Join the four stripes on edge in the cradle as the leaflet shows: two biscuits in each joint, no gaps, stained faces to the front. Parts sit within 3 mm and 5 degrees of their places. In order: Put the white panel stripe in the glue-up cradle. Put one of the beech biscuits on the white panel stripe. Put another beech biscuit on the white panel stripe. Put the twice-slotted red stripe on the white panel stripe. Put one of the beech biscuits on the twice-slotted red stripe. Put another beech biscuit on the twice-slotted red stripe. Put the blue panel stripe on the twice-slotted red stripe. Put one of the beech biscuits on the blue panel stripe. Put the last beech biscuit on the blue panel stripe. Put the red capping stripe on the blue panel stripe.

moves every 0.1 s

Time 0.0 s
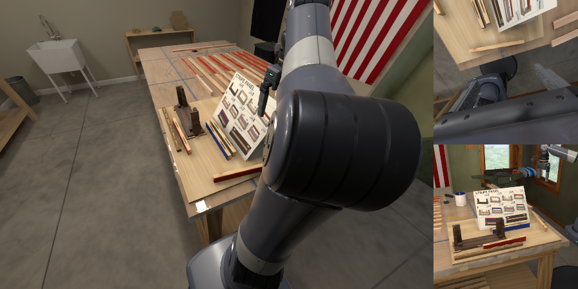C545 R546570356501600500592499539110e524529276

R500500500500500500460
R500500500500500500460
R500500500500500500460
R500500500500500500460
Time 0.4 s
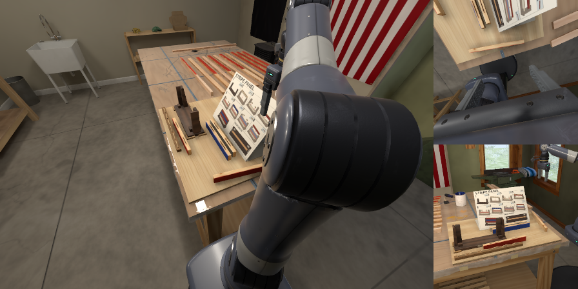C545 R546570356501600501592499539087e524529276

R500500500500500500460
R500500500500500500460
R500500500500500500460
R500500500500500500461
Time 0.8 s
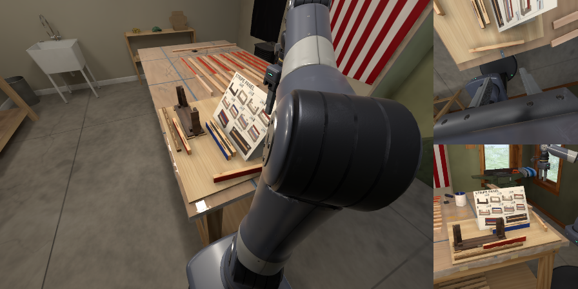C545 R546570356501600500592499539051e524529276

hold
hold
hold
hold
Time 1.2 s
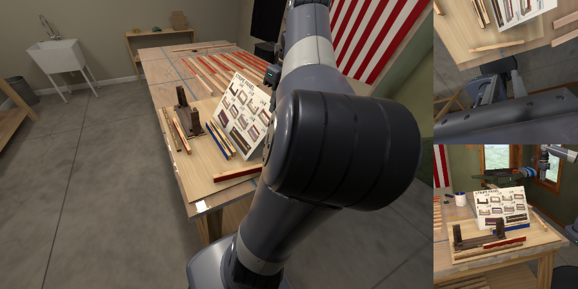C545 R546570356501600500592499539025e524529276

hold
R497500504
R492502512
R486511523
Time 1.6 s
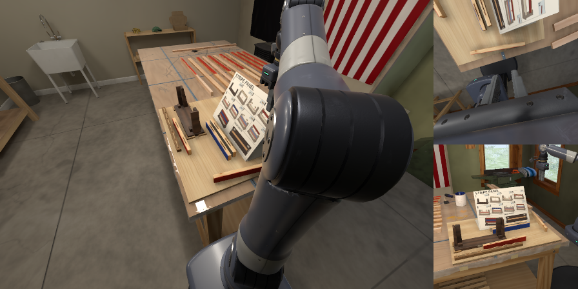C545 R543571360501600500592499539025e524529278

R482522531
R479531534
R478535535
R479536534
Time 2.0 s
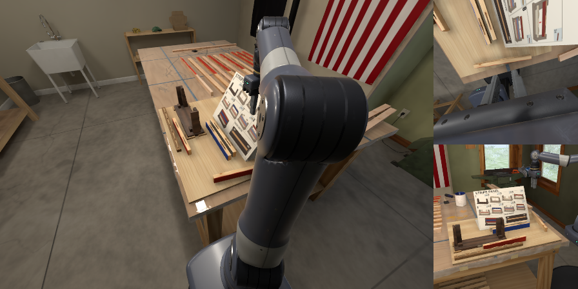C545 R534584374501600500592499539025e525531289

R479536534
R479536533
R479537533
R480538533
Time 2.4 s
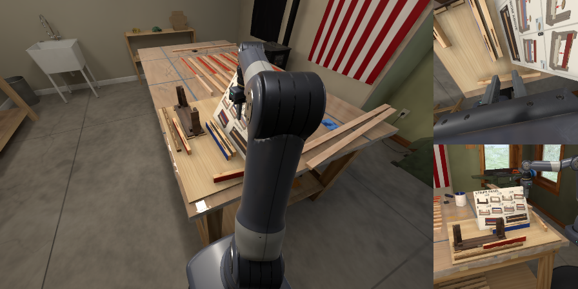C545 R525600389501600500592499540025e524535303

R480539533
R481538532
R481539531501499500500
R481540531
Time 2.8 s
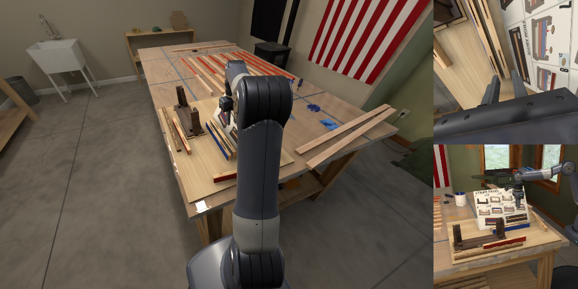C545 R516618403501600500592499540025e521542319

R481540530
R482540529
R483540527
R487535521
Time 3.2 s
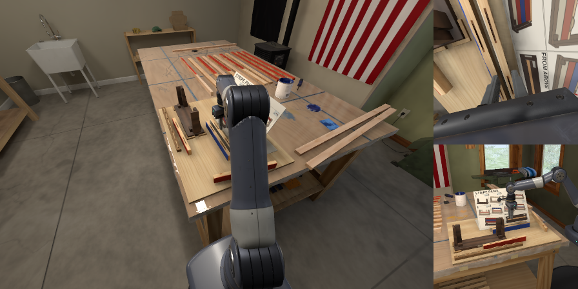C545 R508635416501600500591499540025e517553333

R492528514
R497517507
hold
R500500499
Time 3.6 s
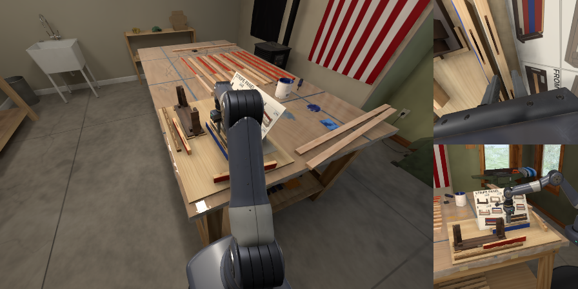C545 R507642418501600501591499540025e515558338

hold
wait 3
R501498498
hold
hold
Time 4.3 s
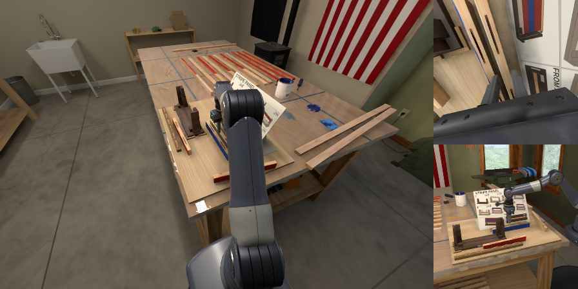C545 R507641418501600501591499540025e515558338

hold
R501503499
R501507499
R501508499
R501508500
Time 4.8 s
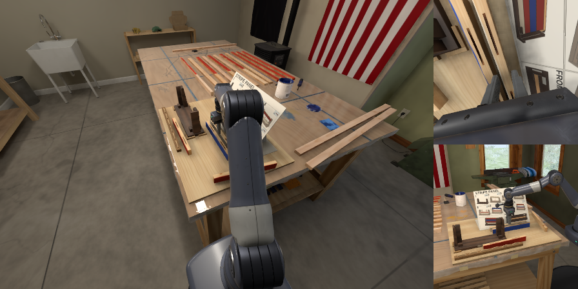C545 R507644418501600501591499540025e515559338

R501508500500500501500
R500508499
R500508499
R500508499
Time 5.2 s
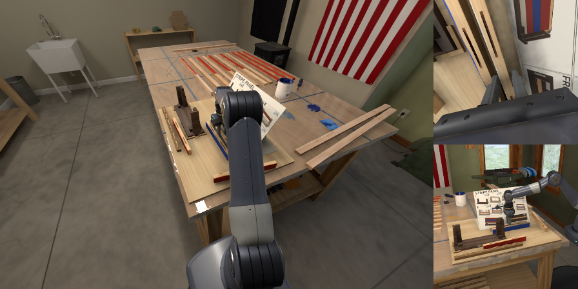C545 R507648418500600500591500540025e515560340

R501508499
R501507499
R500504499
R500501499
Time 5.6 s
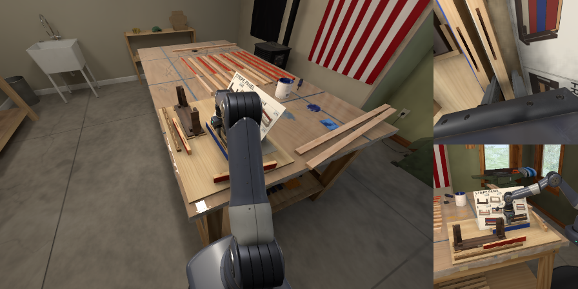C545 R507651418500600500591500540025e515561340

hold
hold
R501499499500500500475
hold
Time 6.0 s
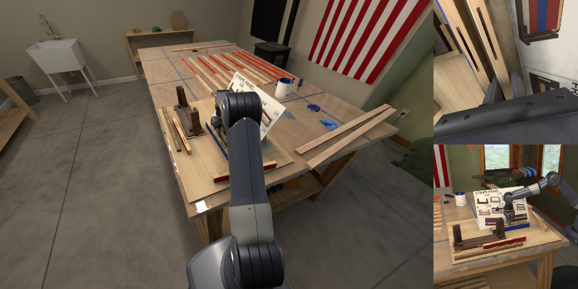C545 R507651418500600500591500540019e515561340

hold
hold
R500498499
R500490499
R500481498
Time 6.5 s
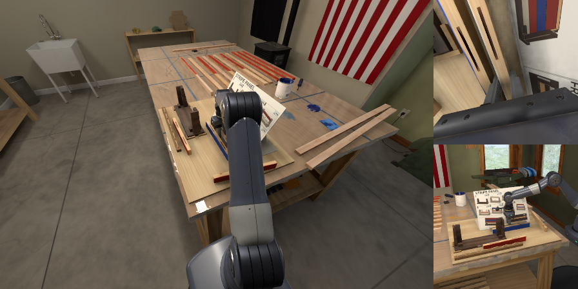C545 R507650418500600500591500540018e515560340

R501476494
R502474488
R499471475
R495469463
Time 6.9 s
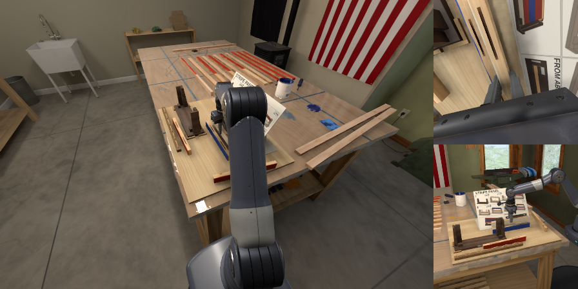C545 R507639413500600500592500540018e516553333

R488470456
R481473454499498500500
R476477454499489500500
R474480455500480500500
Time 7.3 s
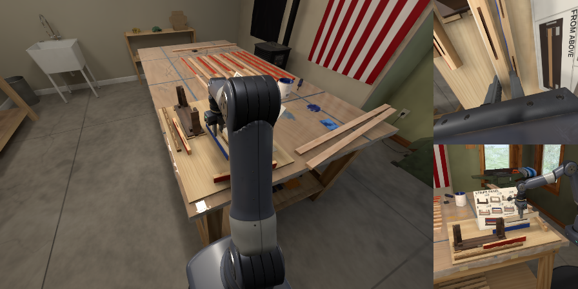C545 R500628394500600501588500547018e515541315

R473484456500471500500
R472486458499464500500
R472488461499461500500
R473490464499461500500
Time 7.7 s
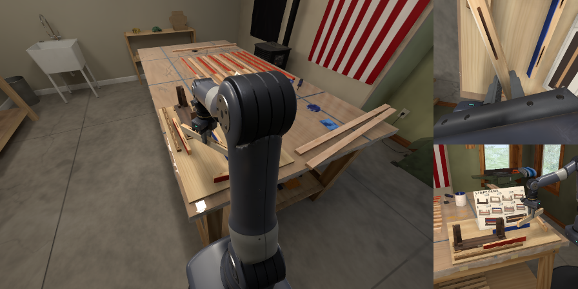C545 R488621376500600501555499584018e513534301

R474492466499461500500
R473493466500460500500
R472495465500461501500
R470496463499462501500
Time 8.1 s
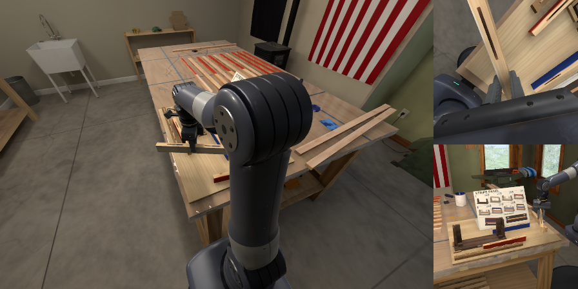C545 R476619361500600501498499600018e513531291

R468499463499465500500
R468502464500470500500
R476508472500480501500
R485510483500490501500
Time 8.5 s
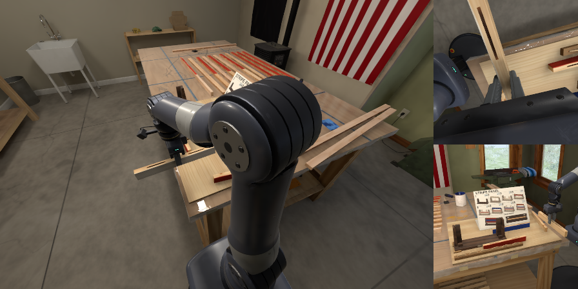C545 R463620346500600501456499590018e512530285

R493507492
hold
hold
hold
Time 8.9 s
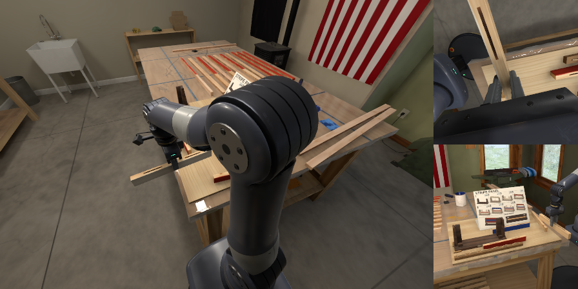C545 R461622344500600501453499588018e511531285

hold
R501500500
R501500501
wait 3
B500501498
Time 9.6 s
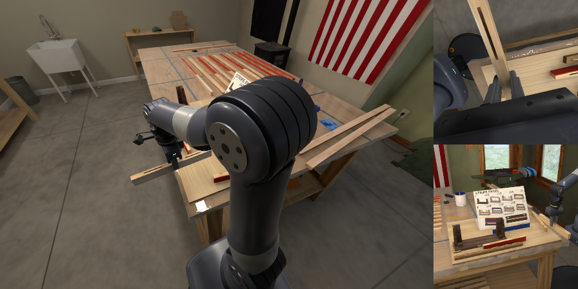C545 R461622345500600501453499588018e511531285

B499504493
B498509486
B496513478
B495518471
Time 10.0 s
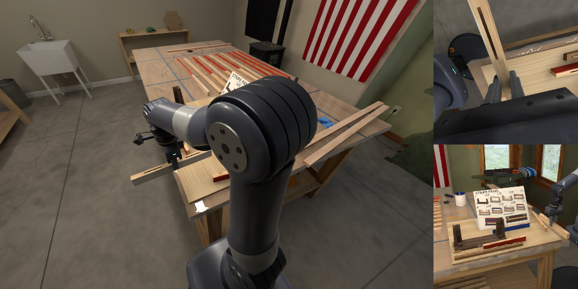C545 R461622344500600501453499588018e511531285

B495522464
B494527457
B493530450
B492534445
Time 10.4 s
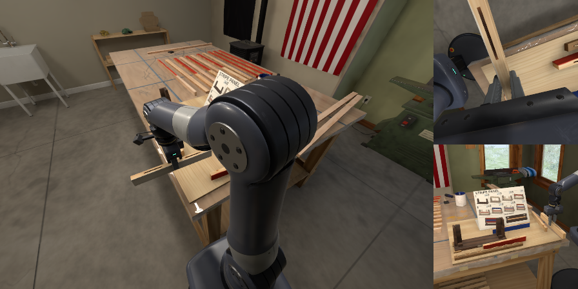C545 R461622345500600501453499588018e511531285

B492537439
B492540434
B491544429
B491546426
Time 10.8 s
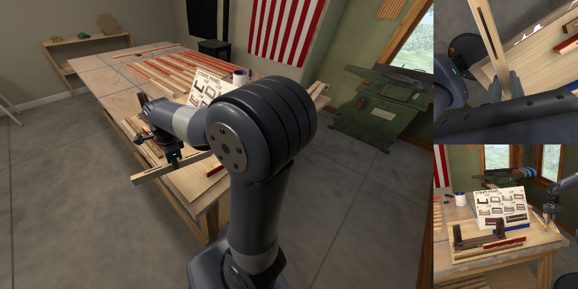C545 R461622345500600501453499588018e511531285

B491548423
B490549421
B490550419
B490550417
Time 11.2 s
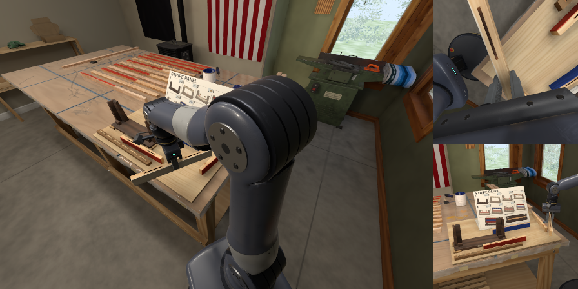C545 R461622345500600501453499588018e511531286

B490551416
B490552416
B490551417
B490549420
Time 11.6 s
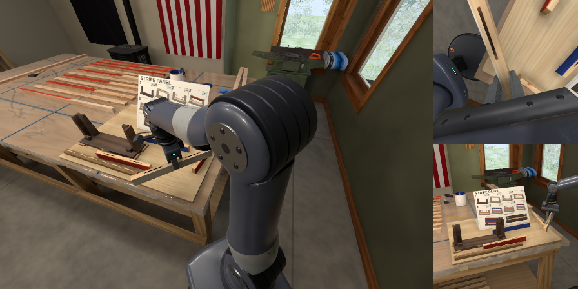C545 R461622345500600501453499588018e511531286

B491548422
B491546425
B491545427
B491542432
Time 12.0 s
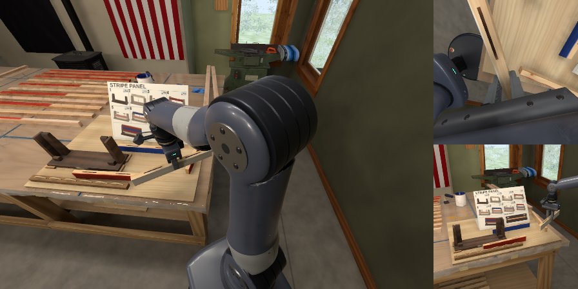C545 R461622345500600501453499588018e511531286

B492538438
B493535443
B493531449
B493527455
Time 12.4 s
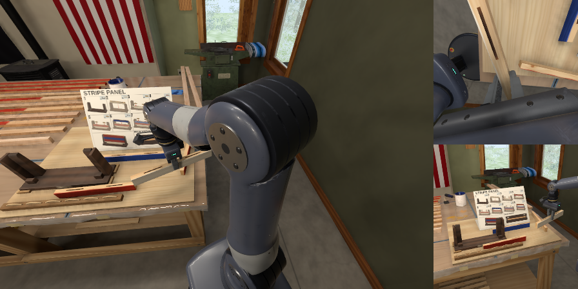C545 R461622345500600501453499588018e512531286

B494523461
B496520468
B497515476
B497510484
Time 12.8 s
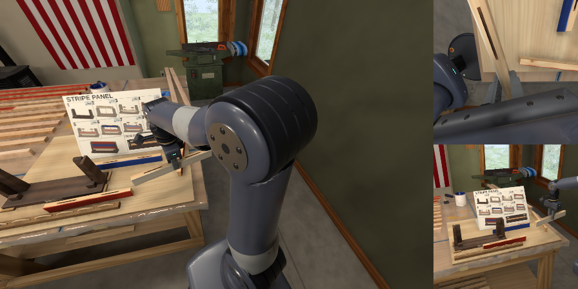C545 R461622345500600501453499588018e512531286

B498505491
hold
hold
hold
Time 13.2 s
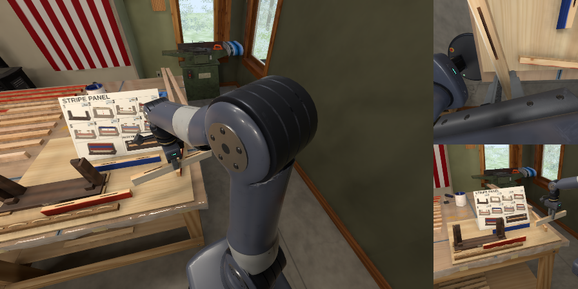C545 R461622345500600501453499588018e511531285

hold
B500502500
B500507498
B500515496
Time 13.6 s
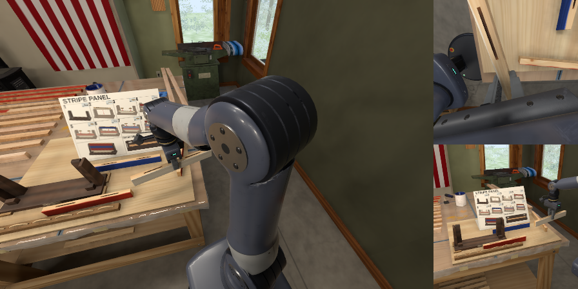C545 R460622344500600501453499588018e511531285

B501523495
B501532493
B501540491
B502546490
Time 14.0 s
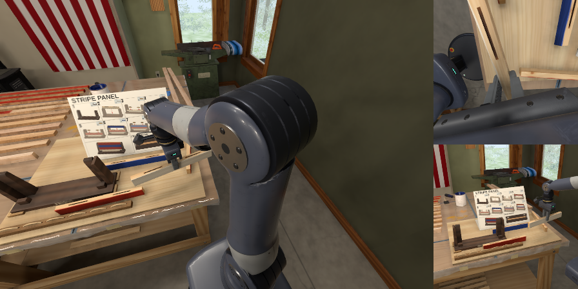C545 R460622345500600501453499588018e513531286

B502553489
B502557488
B502562486
B503565485
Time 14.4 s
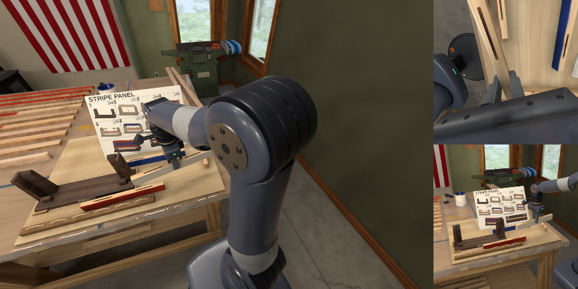C545 R461622345500600501453499588018e514531287

B503568485
B503571485
B503571484
B503570484
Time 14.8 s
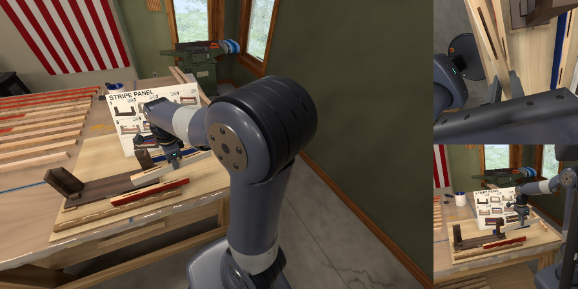C545 R461622345500600501453499588018e515531287

B502568485
B502565486
B502561487
B502558487
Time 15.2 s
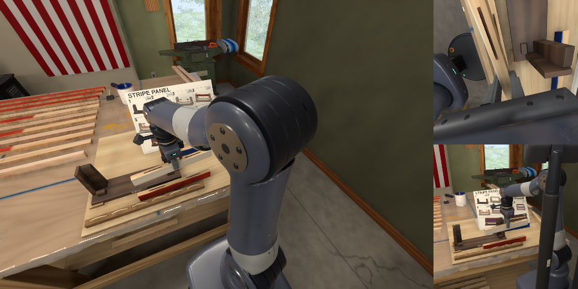C545 R461622345500600501453499588018e514531287

B502552488
B502546490
B502539492
B501531493
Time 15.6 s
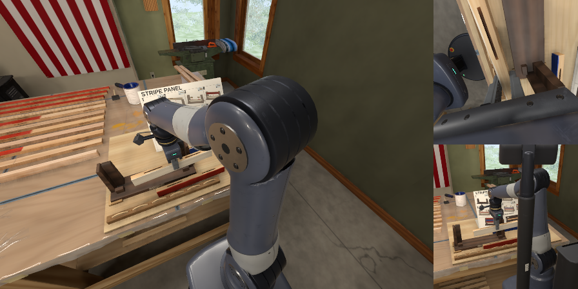C545 R461622345500600501453499588018e513531286

B500523495
B500515497
hold
hold
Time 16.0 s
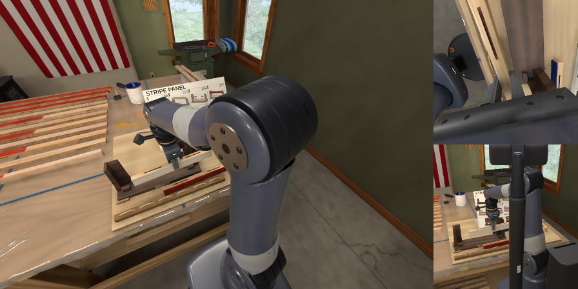C545 R461622345500600501453499588018e512531286

hold
hold
hold
hold
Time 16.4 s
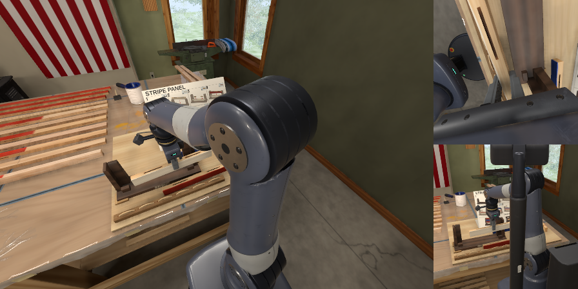C545 R461622345500600501453499588018e511531285

R492498496
R482496492
R472496489
R464497488
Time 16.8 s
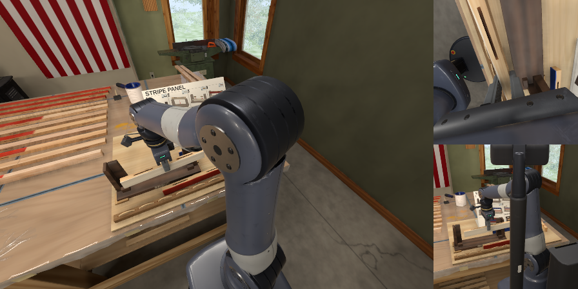C545 R451621341500600501453499588018e509531286

R459501490
R459507495500499501500
R470518508
R485526519
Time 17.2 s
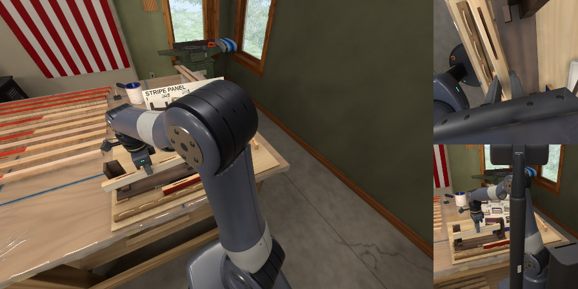C545 R436627342500600501452499588018e498535292

R498527521
R505522517500500500500
R506518511
R505514507
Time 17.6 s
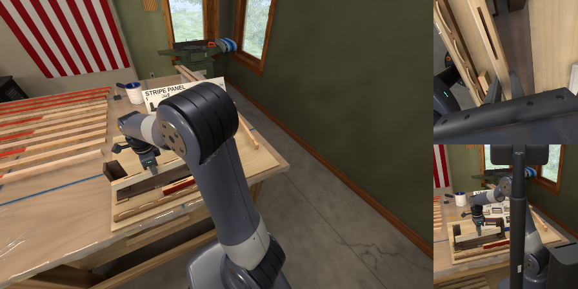C545 R437636348500600500452500588018e493538298

R503508503
hold
R501499499
hold
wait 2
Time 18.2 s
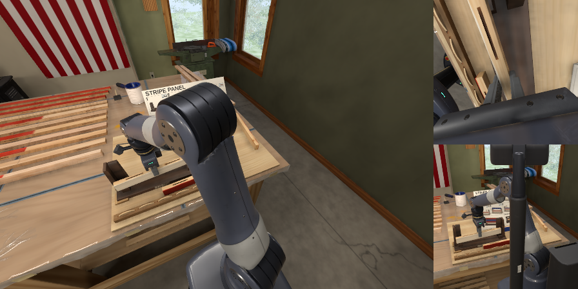C545 R437638349500600501452499588018e492539299

R503504501
R505508503
R506506503
R505501503
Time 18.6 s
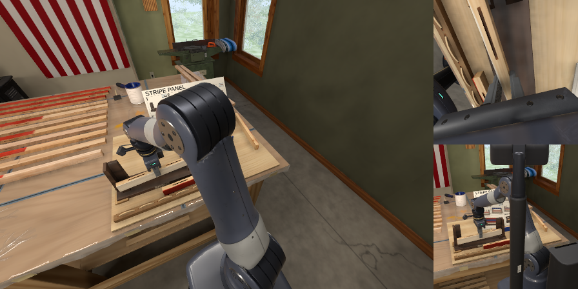C545 R439640350500600501452499588018e492539300

R503499502
R500499502500501500500
R500499504500502500500
R499499505500503500500
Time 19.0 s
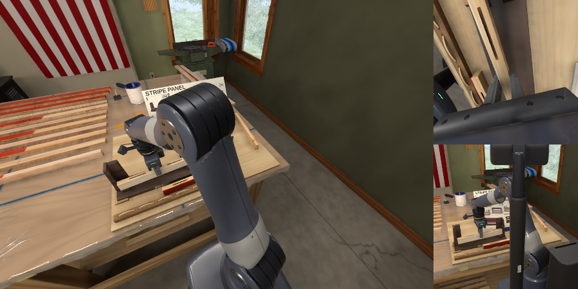C545 R439640351500600501454500589018e492539301

R499499505500504500500
R498499505500504500500
R498499504
R499500503501501500500
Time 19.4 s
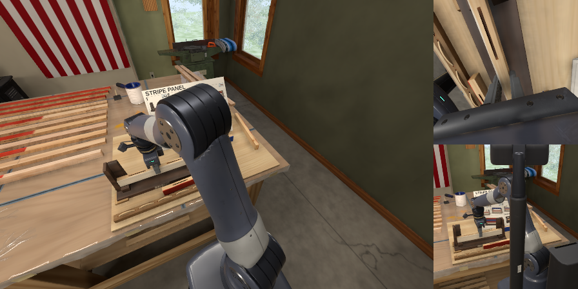C545 R437640353500600500458500591018e491540302

R500503501501501501500
R501506500
R501507500
R501508500
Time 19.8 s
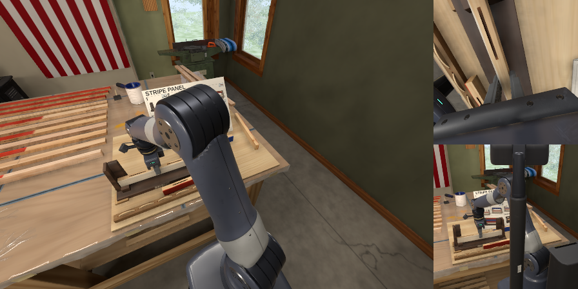C545 R437643354500600501459499591018e490541303

R501508499
R501508499
R501508500
R501507500
